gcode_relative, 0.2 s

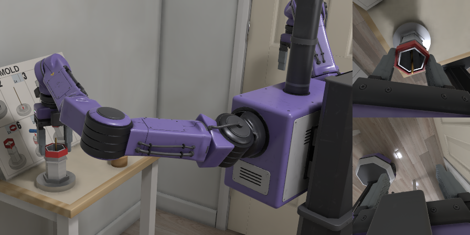R 416 -569 214, 0 0 -100, 0 -100 0, 94. L 492 431 106, 0 0 -100, -32 -95 0, 58. Base. Camera -564 1093 648, 64 -69 -34, -71 -70 6

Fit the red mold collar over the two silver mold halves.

T2 G91 G1 X0.1 Y-0.1 Z-4.2 A0.0 B0.0 C0.0 S53.0
